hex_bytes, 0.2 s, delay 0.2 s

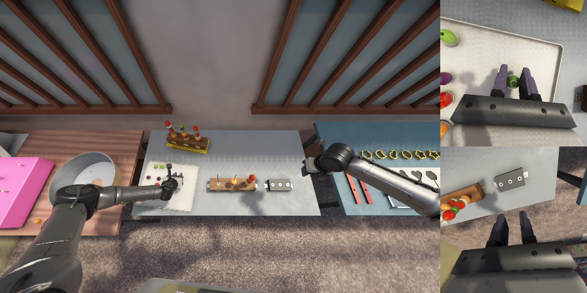R 381 623 177, 0 100 0, 99 0 -10, 24. L -255 890 228, 6 78 62, 100 0 -9, 25. Base. Head 6 64. Camera 941, 0 90 43, 100 0 0

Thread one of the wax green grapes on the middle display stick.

800800800800800800BE38519BF681800800800CA4800800800800800
